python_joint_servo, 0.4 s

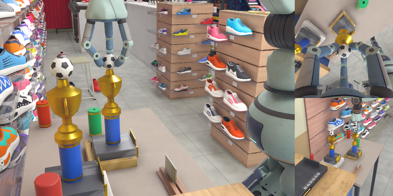R joints -22 18 89 -4 65 170, 464 188 253, 0 -1 -100, -83 -56 1, 29, tips 0 -22 146, 20 11 146, -20 12 146. Torso joints 257. Base. Camera 362 887 409, 2 -94 -34, -100 -2 0
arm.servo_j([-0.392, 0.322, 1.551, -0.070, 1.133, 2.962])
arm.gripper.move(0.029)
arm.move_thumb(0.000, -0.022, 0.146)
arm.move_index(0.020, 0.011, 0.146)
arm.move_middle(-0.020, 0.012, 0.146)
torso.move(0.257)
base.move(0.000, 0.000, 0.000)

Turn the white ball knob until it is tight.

arm.servo_j([-0.393, 0.321, 1.550, -0.071, 1.136, 2.960])
arm.gripper.move(0.014)
arm.move_thumb(0.000, 0.000, 0.135)
arm.move_index(-0.008, -0.005, 0.128)
arm.move_middle(0.005, -0.005, 0.129)
